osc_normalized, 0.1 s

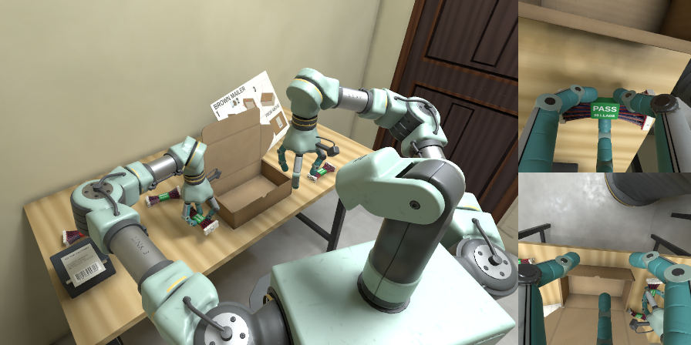R 443 -59 259, 0 0 -100, 0 100 0, 69, tips 0 -43 146, 37 21 147, -37 21 147. L 549 207 64, -3 -1 -100, -42 -91 2, 30, tips 0 21 145, 18 -8 144, -24 -14 146. Base. Camera -146 235 773, 75 -23 -62, -29 -96 1

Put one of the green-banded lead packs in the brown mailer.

[0.000, 0.000, 0.000, 0.000, 0.000, 0.000, 0.01, 0.000, 0.000, 0.000, 0.000, 0.000, 0.000, 0.000, 0.000, 0.000, -0.041, -0.096, 0.087, -0.005, 0.024, -0.027, 0.79, 0.000, 0.000, 0.000, 0.000, 0.000, 0.000, 0.000, 0.000, 0.000, 0.000, 0.000, 0.000]
